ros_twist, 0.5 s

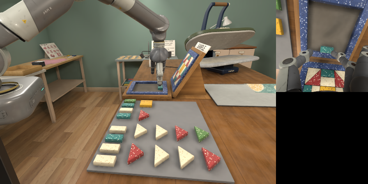R 724 183 77, 1 0 -100, 34 94 0, 59, tips 0 -42 176, 30 123 158, 0 40 178, -30 121 160. Base. Camera 365 -609 340, 26 89 -36, 95 -30 -4

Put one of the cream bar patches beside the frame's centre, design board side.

twist: {linear: {x: -0.133, y: -0.138, z: 0.004}, angular: {x: 0.01, y: 0.01, z: 0.66}}
gripper: {position: 0.059}
thumb: {thumb_x: 0.000, thumb_y: 0.000, thumb_z: 0.000}
index: {index_x: 0.000, index_y: 0.002, index_z: -0.003}
middle: {middle_x: 0.000, middle_y: 0.000, middle_z: 0.000}
ring: {ring_x: 0.000, ring_y: 0.000, ring_z: 0.000}
cmd_vel: {linear: {x: 0.000, y: 0.000}, angular: {z: 0.000}}
